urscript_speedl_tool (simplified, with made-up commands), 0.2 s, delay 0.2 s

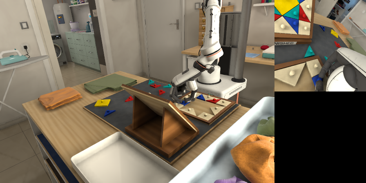R 192 486 912, 1 100 0, -98 1 20, 0, tips 24 50 154, 26 80 156, 9 63 94, -15 59 84, -31 58 76. Base. Camera 510, -4 40 92, 99 10 0

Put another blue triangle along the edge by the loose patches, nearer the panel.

speedl(in_tool([0.000, 0.000, 0.000, 0.00, 0.00, 0.00]), a=5)
rq_move(231)
set_thumb([0.000, -0.018, 0.000])
set_index([-0.007, 0.038, -0.001])
set_middle([0.000, 0.000, 0.022])
set_ring([0.002, 0.000, 0.019])
set_little([-0.001, -0.007, 0.017])
set_base([0.000, 0.000, 0.00])
